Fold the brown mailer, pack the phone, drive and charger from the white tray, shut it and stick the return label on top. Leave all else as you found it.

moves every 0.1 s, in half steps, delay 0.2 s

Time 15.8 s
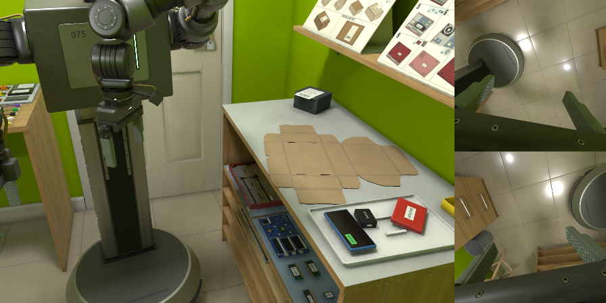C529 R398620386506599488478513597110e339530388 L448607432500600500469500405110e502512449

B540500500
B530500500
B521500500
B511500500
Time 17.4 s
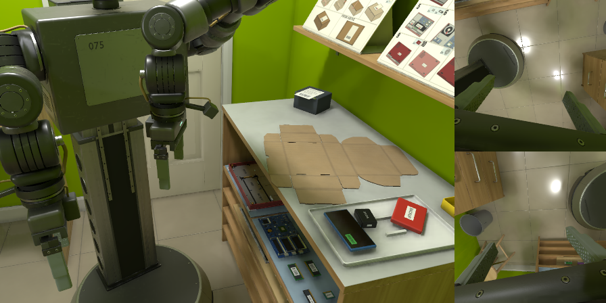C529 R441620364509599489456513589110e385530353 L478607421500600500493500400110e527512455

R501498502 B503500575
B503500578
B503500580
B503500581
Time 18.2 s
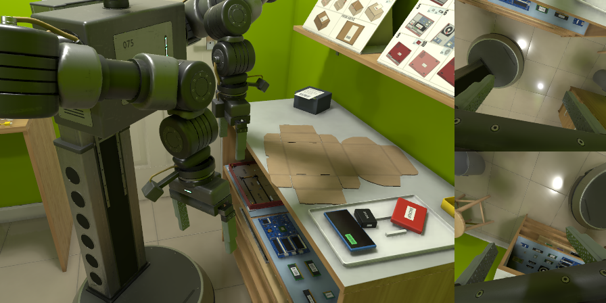C529 R507620388513599495418513556110e459530351 L511607456500600500542500409110e537512506

B503500583
B503500580
B503500577
B503500574
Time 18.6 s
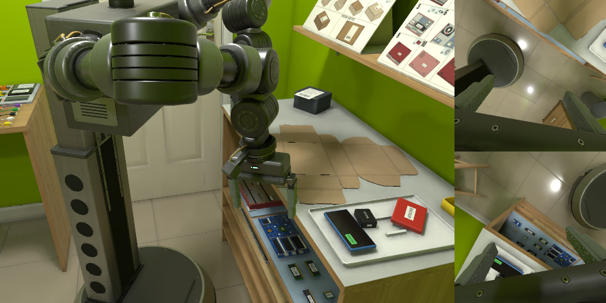C529 R530620408513599498408513537110e495530364 L520607476500600500561500421110e533512534

B502500570
B502500565
B502500561
B502500554
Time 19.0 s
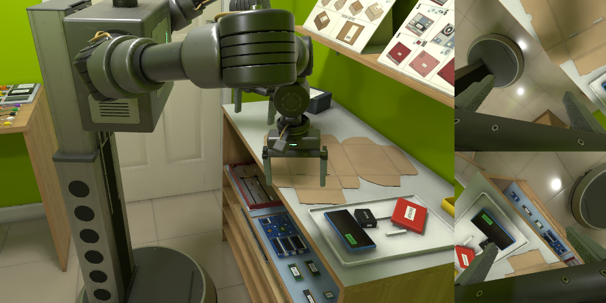C529 R548620433514599501402513516110e523530382 L523607497500600500577500436110e524512556

B502500549
R499500498 B502500542
B502500536
L499500498 B501500529
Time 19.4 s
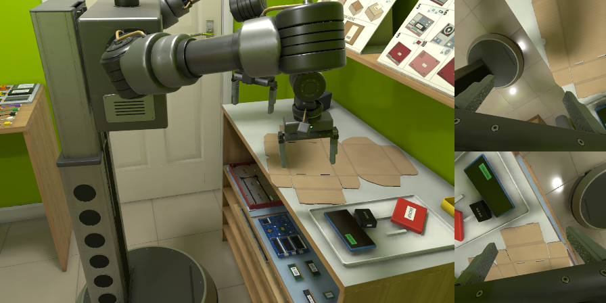C529 R557620454513599503401513500110e540530398 L523607513500600500586500449110e515512570

B501500521
B501500514
R499500496 L499498496 B500500507
L501500497500502500500
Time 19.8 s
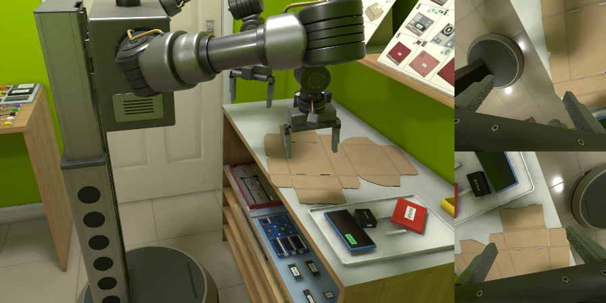C529 R561620464513599504401513492110e547530406 L522607520500600500590500456110e510512576

hold
hold
hold
R523512505498502501487 L545520530500492494487
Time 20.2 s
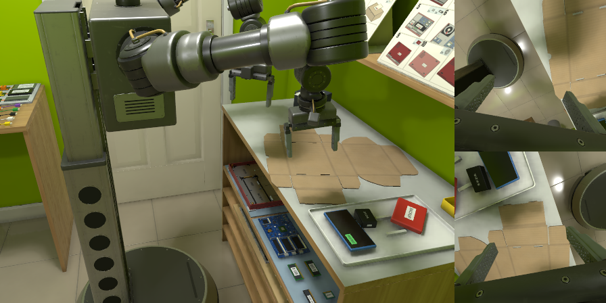C529 R561620465513599504401513492110e547530406 L522607520500600500590500456110e510512576

R545524509496504499474 L587538557500486487474
R558534511494504500500 L613548574501482483500
R559534513494504500475 L616550577501480483465e511538534
R555532510494504500500 L614550577500480481500e510540531
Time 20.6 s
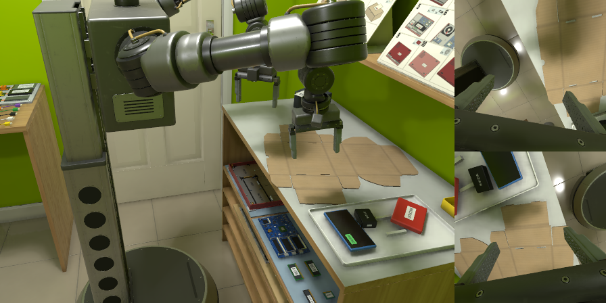C529 R566623466513599502401513493089e550533410 L532612527505600500592495462099e512517581

R553530509493504498488 L611546574502480480481e510542526
R555530510493504498500 L611546574502480480500e513548521
R558532511495504497487 L616548577502480480487e514552517
R558532511495506497500 L616550577500482481500e514554510
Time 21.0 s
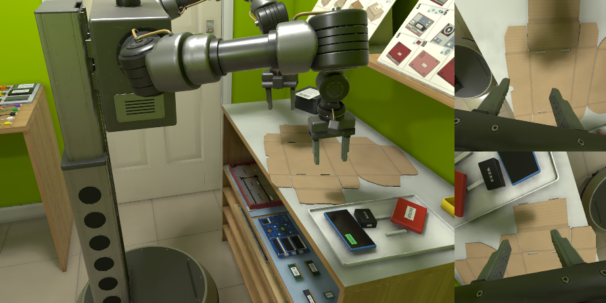C529 R578629468513599497401513495059e553537418 L555622542517599502595485474059e514526586

R555532510493506498487 L616548577500482481488
R555530510494504500500 L614546575500480481500
R555530510494504500488 L614546575502480480487
R555530510495504497500 L613546574502480480500
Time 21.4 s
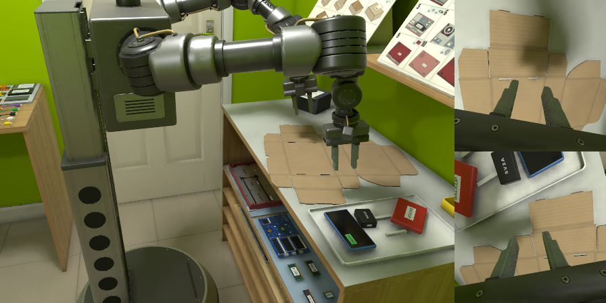C529 R589636470513599492401513498033e556542428 L578632557527596505595473487033e517538587

R552530511495504497500 L606544570502482480500
R535518506 L569528546
L529510520500496494500
R500498500
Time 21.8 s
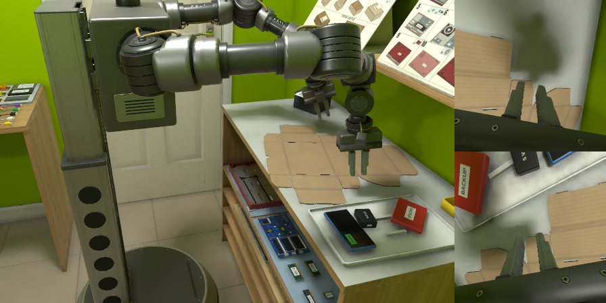C529 R600642472513598488401514500021e557547437 L599641571537592511593463498020e520552582

hold
L500498500
hold
hold
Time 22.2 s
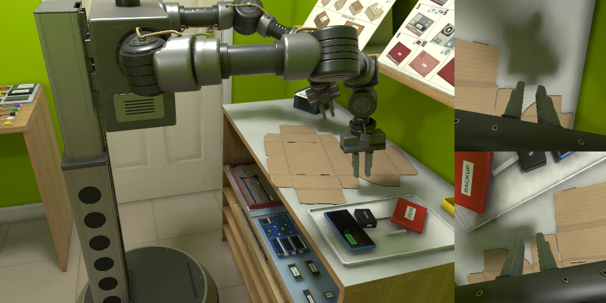C529 R601642472514598488401514500021e557547437 L601641572539592511592461499020e520552582

R501500502 L501500502
L501500502
hold
hold
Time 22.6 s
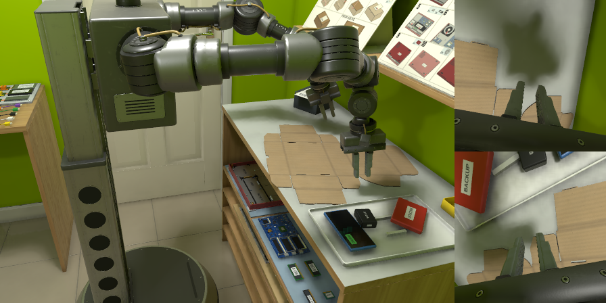C529 R601642472514598488401514500021e557548438 L601641572539592511592461499020e520553582

hold
hold
R485536498e501514504 L486536488499498498500
R474568496498502501500e503536501 L474568479
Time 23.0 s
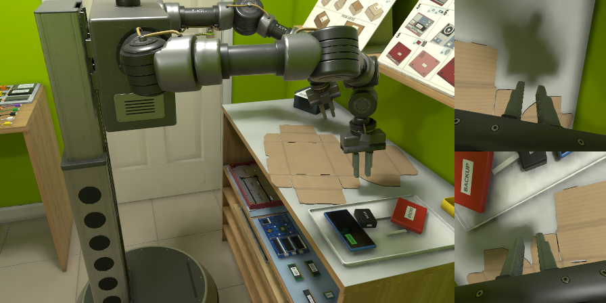C529 R601643472514598488401514500021e557548438 L601641572539592511592461499020e520553582

R476570497 L475570481e501544504
R491542499 L489542493502500499500e501536502
R498526501 L495526497e500530500
R498518501 L498518501e496524501
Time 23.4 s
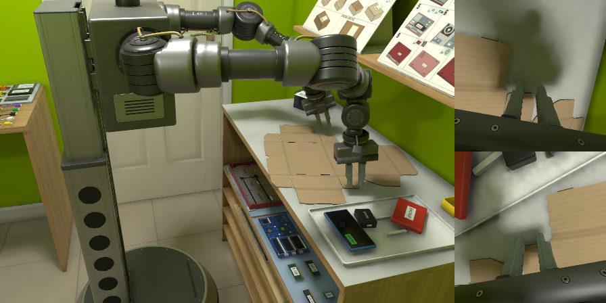C529 R597653471513598487401514501021e558554438 L598652569539591511592461500020e520560583

R498510501 L500508500
hold
hold
R495506504 L496506495
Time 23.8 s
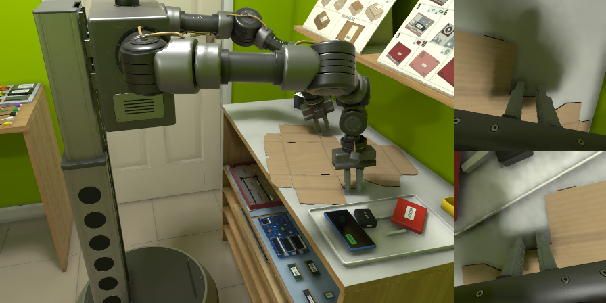C529 R597656471514598487401514501020e558555439 L597654569540591512592460500020e519563583

R490504509 L493504490
R488502514 L489502485
R484500522501496502500 L481502485499500503500
R479500540501490502500 L451502511497490511500
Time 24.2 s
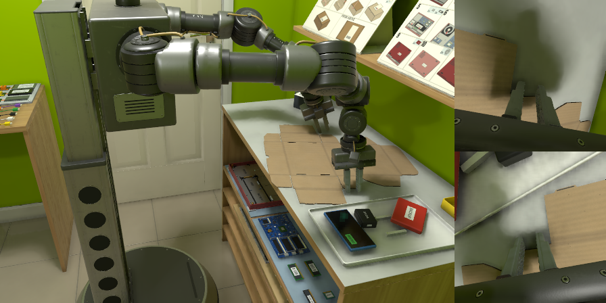C529 R596656472514598487401514501020e558555439 L596654568540591512592460500020e519562583

R476500558501482504500 L421504542498482521500
R472500578501478504500 L405506557496478528500
R471500582501476504500 L401506558497478530500
R471500580503476503500 L398506557495476531500
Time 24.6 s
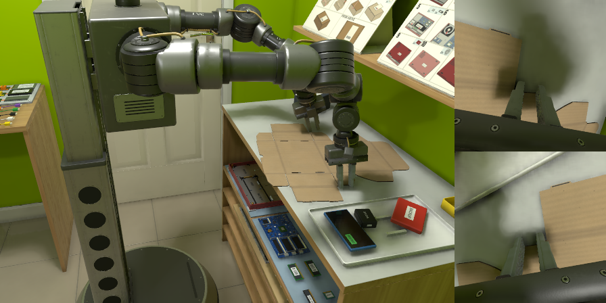C529 R592656481513598487401512491020e557555445 L583655574528595515595471509020e518559591

R473500574503478503500 L404504549494478527500e481486554
R481500552e497496537 L436504530495486518500
R490500528503494501500 L474502510
hold
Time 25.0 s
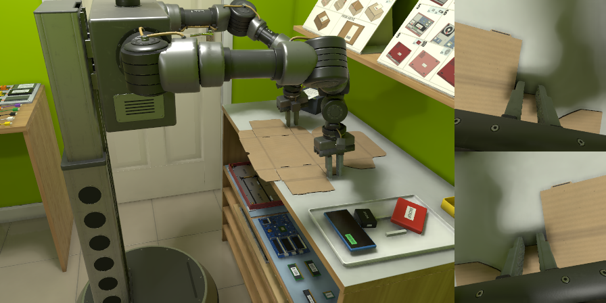C529 R587656494513599489403510477021e556555454 L565656585509598515597488523020e514557601

L500500494
hold
hold
R485490471501498497500 L470492518497502499500
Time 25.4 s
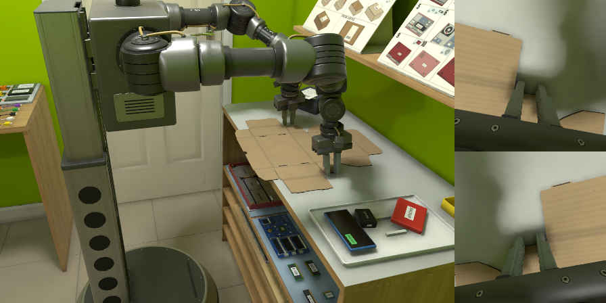C529 R587656494513599489403510477021e556555455 L565656585508598516597489523020e514557601

R465484434502496499500 L437484541497504499500
R442484396499494509500 L403484564497508509500
R427494393496490520500 L388492562496510520500
R431506406494490521500e498488425 L395506552496510522500
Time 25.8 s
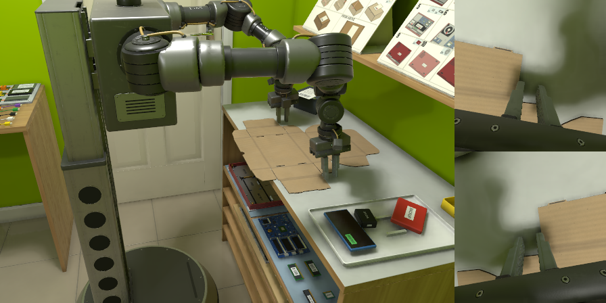C529 R581654483512599490404509474021e557552442 L555654592507599514597490520020e508554614

R444514429495492518500e496500447 L419516536497508518500
R465514469e498504480 L455516510497504511500
R481512500e501508502 L483512493
R495506512 L500506485
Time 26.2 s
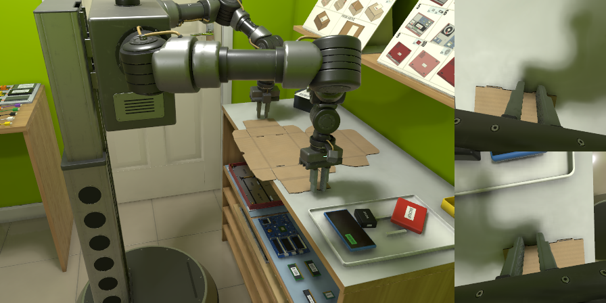C529 R569656469501599487405497469021e557551430 L538655599496599512599502515020e501554623

R499502511499500498500 L503506489499500498500
R502500508507498481500 L504504492502500479500
R502496508513502462500 L503498495505498461500
R498492507513518467500 L499496496506482467500
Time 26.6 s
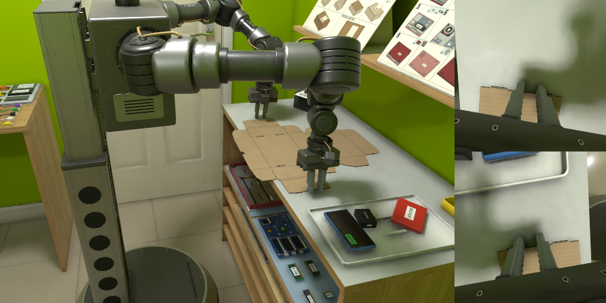C529 R569656470509599489405505469021e557552430 L538655598504599514599494515020e501554624

R496490508508532485500 L498494494501466483500
R500480506508526498500 L503484495494472495500e497490503
R500468506511510501500 L504468492491490497500e487474512
R496452514509498501500 L503452484492502496500
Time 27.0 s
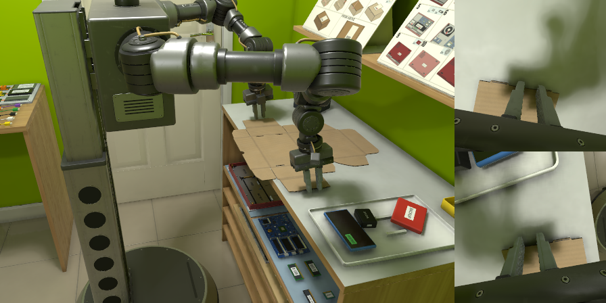C529 R569654471519598492403517484021e557551427 L538654598513598516594482530020e498554628

R490444522504494501500 L501444477496506499500
R492432536500492500500e498446521 L508434466498508501500
R491436545498490501500e499446536 L513436456500510500500
R488436556498490501500 L517434447500508500500
